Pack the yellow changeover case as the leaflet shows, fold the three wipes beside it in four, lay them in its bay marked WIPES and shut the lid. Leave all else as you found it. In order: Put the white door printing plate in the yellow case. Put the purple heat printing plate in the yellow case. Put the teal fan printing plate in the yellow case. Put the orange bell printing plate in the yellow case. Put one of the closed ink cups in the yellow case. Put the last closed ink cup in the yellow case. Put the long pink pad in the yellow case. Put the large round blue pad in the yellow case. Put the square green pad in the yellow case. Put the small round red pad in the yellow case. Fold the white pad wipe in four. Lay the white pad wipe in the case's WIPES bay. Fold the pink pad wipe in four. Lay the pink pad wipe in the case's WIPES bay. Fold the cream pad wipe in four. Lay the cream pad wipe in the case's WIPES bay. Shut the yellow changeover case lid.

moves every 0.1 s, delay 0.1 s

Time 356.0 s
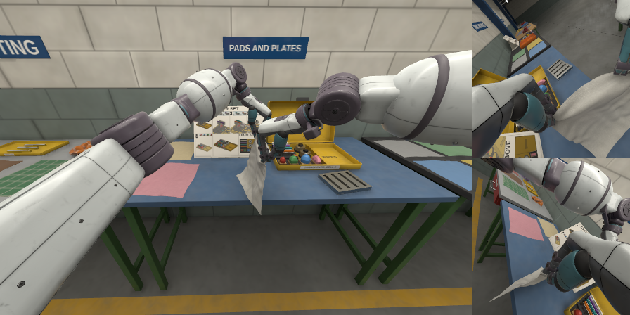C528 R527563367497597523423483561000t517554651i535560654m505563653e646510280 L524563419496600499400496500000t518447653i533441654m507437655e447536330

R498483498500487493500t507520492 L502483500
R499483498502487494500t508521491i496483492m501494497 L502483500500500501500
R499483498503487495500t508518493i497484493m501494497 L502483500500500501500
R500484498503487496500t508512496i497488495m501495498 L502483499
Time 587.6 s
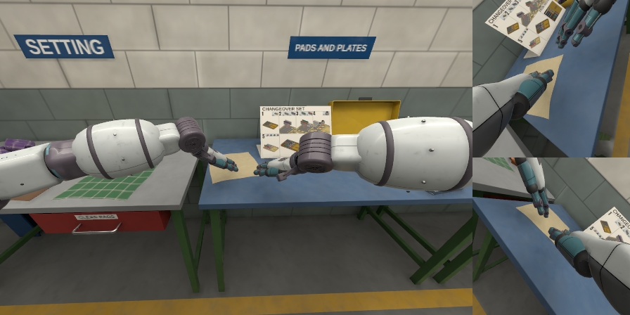C528 R541599370510599511462493592036t573628592i537677619m506690626e645524287 L478602387485599500440490421035t572372592i538323619m507310626e373547304

R509490493507498507500 L519493519499516496500
R509491492507498507500 L519494519499515496500e517501512
R509491493507499506500 L519494518499515496500
R509490493506499506500 L518493518499515496500
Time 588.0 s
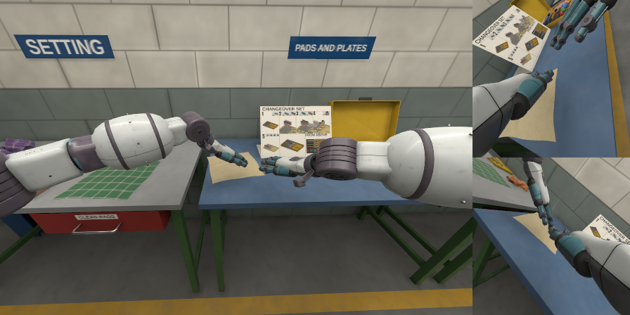C528 R545594367499597523461478590036t573628592i537677619m506690626e655530274 L487598396491600501421493440035t572372592i538323619m507310626e382548310

R508490493506498507500 L519493518499515496500
R509491493507498507500e515508474 L519493519499515496500
R509491493507498507500 L519493519499515497500
R508491493507498506500 L517495518499514497500
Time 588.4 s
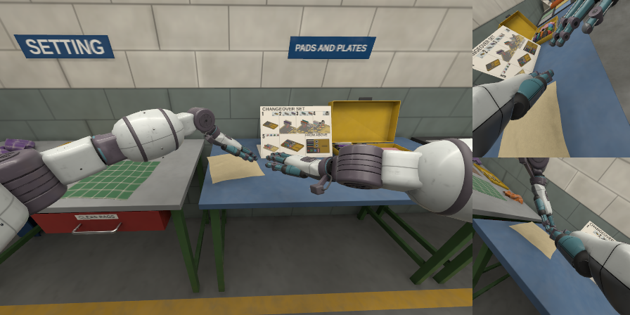C528 R548590365490594531461467586036t573628592i537677619m506690626e660532266 L495596403496600501410497457035t572372592i538323619m507310626e390551315

R507493494506499505500 L516495515499512497500
R505495496504499504500 L511497511500509498500
R503496498502499503500 L507497507500506499500
hold
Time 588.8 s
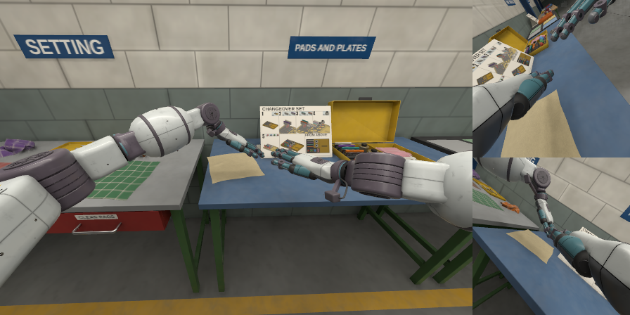C528 R550587363483591538462458583036t573628592i537677619m506690626e665536257 L501594409500600500404500473035t572372592i538323619m507310626e402553321

L501499501
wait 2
Li500500501
Lt511508504i498505507m499503503
Lt527536522i496514515m499517514
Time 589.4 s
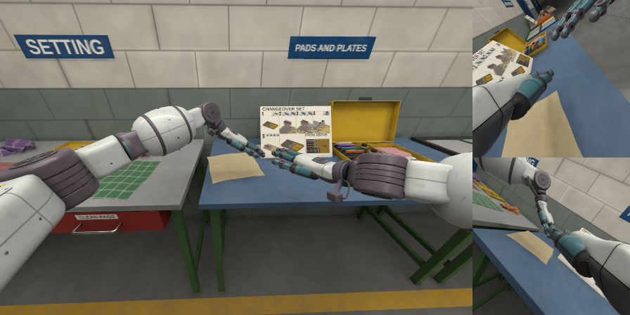C528 R550587363482591538462458583036t573628592i537677619m506690626e665536256 L501593409500600500404500473035t572372592i538323619m507310626e403553321

Lt520572545i494533527m499535523
Lt482601556i494535525m500544523
Lt430604543i496532519m500534514
Lt430574519m500522507
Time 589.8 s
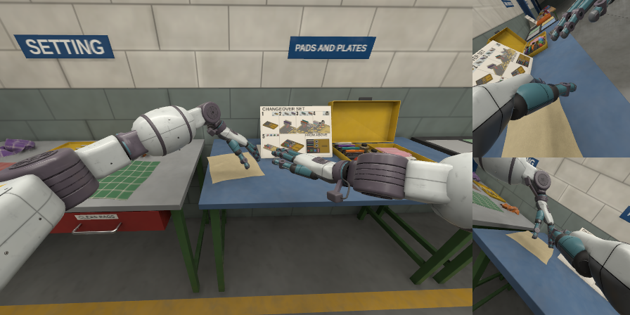C528 R550587363482591538462458583036t573628592i537677619m506690626e665536256 L501593409500600500404500474081t585455645i531357648m506351651e403553321

Lt458538501m500514502
Lt485518496i500503501
Lt492508498
Rt512491505i499494507m500497503
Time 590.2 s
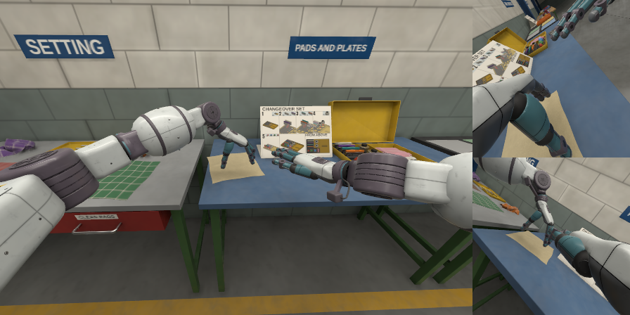C528 R550587363482591538462458583036t573628592i537677619m506690626e665536257 L501593409500600500404500473119t528510653i530370653m506368655e403553321

Rt527461524i497482518m500485513
Rt518425546i494464528m500469522 Lt499500500
Rt477397555i494462525m500458521
Rt430395539i496475515m500459515
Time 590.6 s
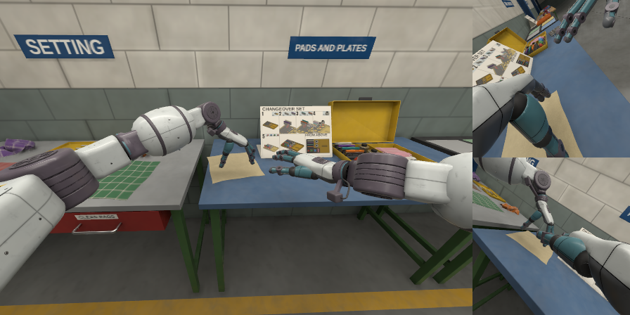C528 R550587363483591538462458583053t597594614i534660637m506674639e665536257 L501593409500600500404500473119t521514652i530370653m506369655e403553321

Rt436431518i498486507m500472508
Rt457468501i499493503m500485503
Rt484485496
Rt491498499i500497501m499496500 Lt500498501i500505501m500502500
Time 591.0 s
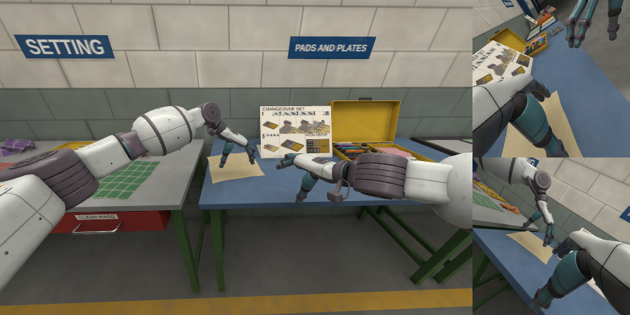C528 R550587363483591538462458583117t528493654i530630654m506631655e665536256 L501593409500600500404500473119t521514652i530370653m506369655e403553321

Rt495503500i500496501m499494500 L500502501t500495501i500509501m500506500
Rt497509500i500494500m500491500 L500503501t500492501i500511501m500509500
Rt499511500i500492500m500490500 L500506501t500490501i500511500m500510500
Rt500510500i500493499m500490500 L501508502500501500500t500490500i500510500m500511500e502500501
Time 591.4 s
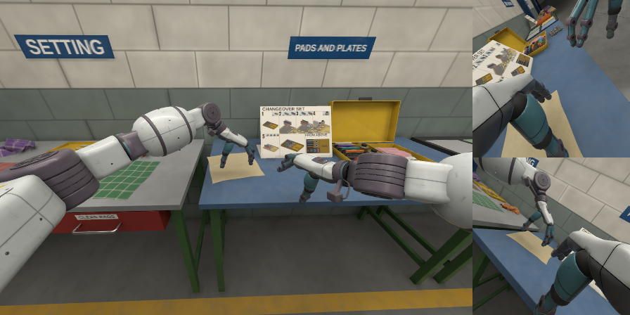C528 R550587363483591538462458583109t522495654i530623656m506625654e665536257 L501594409500600500404500473111t522509653i530380655m506375655e403553321

Rt500510500i500493499m500489500 L501510503t500489500i500511500m500511500
Rt500510500i500492500m500489500 L501510503500501500500t500489500i500505500m500511500
Rt500510500i500490500m500489500 L501511502t500494500i500505500m500505500
Rt500503500i500489500m500495500 L501511502500501500500t500495500m500505500
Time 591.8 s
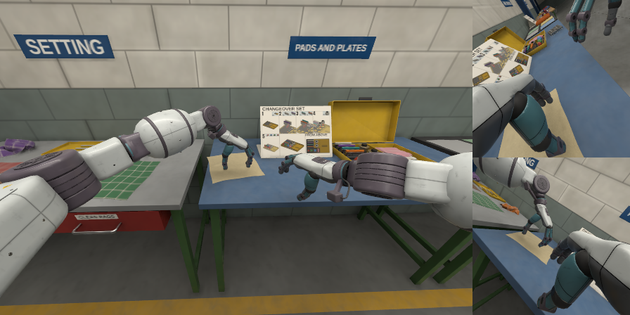C528 R550587363483591538462458583085t522507653i529613655m506612654e665536256 L501598410500600500403500475085t522496653i530392655m506389655e404554321

Rt500503500i500496500m500495500 L501511503t500499500i500501500m500501500
Ri500496500m500496500 L502511503500501500500t500492500i500505500m500504500
Rt500503500m500498500 L502510502t500498500i500501500m500502500
Rt500499500i500499500m500499500 L501508502t500495500i500503500
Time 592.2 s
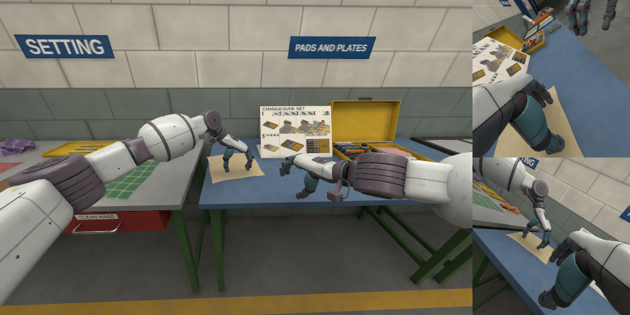C528 R550587363483591538462458583071t522512653i529604655m506604654e665536256 L502602411500600500403500476077t522491653i530395655m506392655e406557322

Rt500501500i500499500m500499500 L500506502t500502500i500498500
Rt500507500i500495500m500496500 L500504501500501500500
Rt500501500i500499500m500499500 L500504500
Ri500501500 L500503500
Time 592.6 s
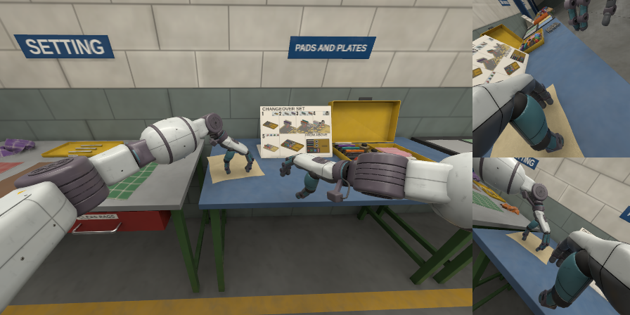C528 R550587363483591538462458583067t522514654i529601655m506602654e665536256 L502605412500600500403500477074t522489653i530395655m506394655e407558322

L500504500
Rm500501500 L500505500
L500506500
L500505500
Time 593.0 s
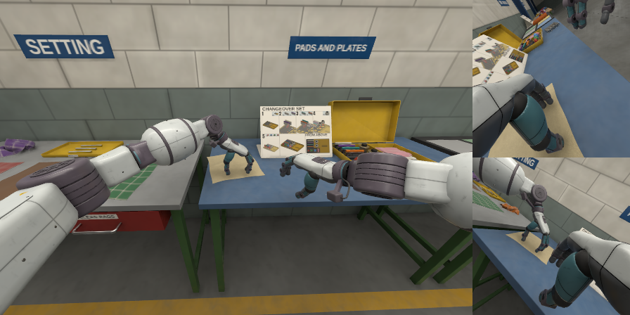C528 R550587363482591538462458583067t521514653i529602655m506602654e665536256 L502607412500600500403500477075t522490653i530395655m506394655e407559322

L500504500
hold
L500502500
hold
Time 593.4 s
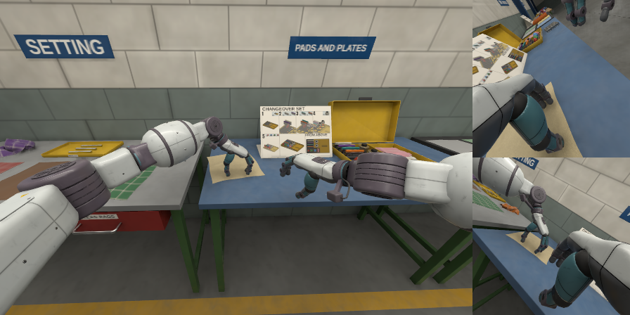C528 R550587363482591538462458583068t521514653i529602655m506602654e665536257 L502608412500600500403500477075t521490653i530395655m506394654e407560322

hold
L500503500m499501500
L500504500t499500500
hold
L500504501
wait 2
Lt500496500i500503500m500503500
Lt500495500i500505500m500505500
hold
Lt500495500i500505500m500505500
Lt500495500i500505500m500505500
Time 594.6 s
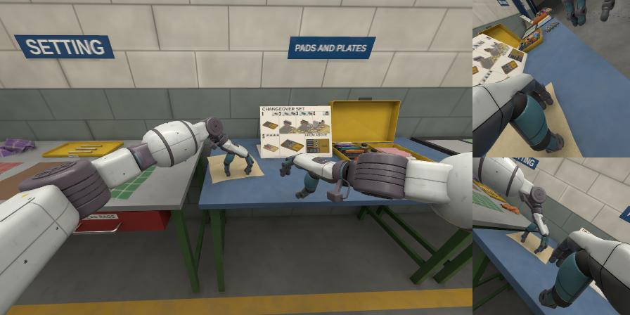C528 R550587363482591538462458583068t521514653i529602655m506602654e665536257 L502608412500600500403500477071t521489653i530397655m506398654e407560322

Lt500495500m500505500
Lt500495500i500505500m500505500
Lt500495500m500505500
Lt500495500i500505500m500505500
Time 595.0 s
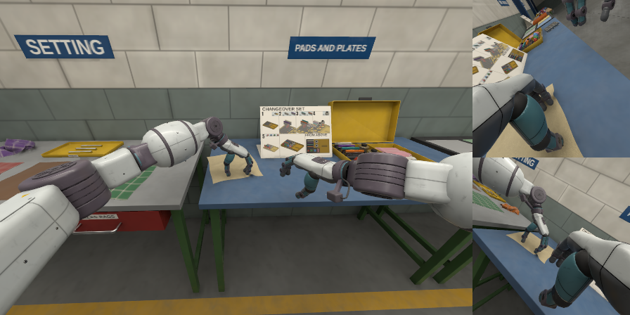C528 R550587363482591538462458583068t521514653i529602655m506602654e665536257 L502608412500600500403500477066t521487653i530398655m506404654e407560322

Lt500495500m500505500
Lt500495500i500505500m500505500
Lt500494500m500505500
Li500505500m500505500
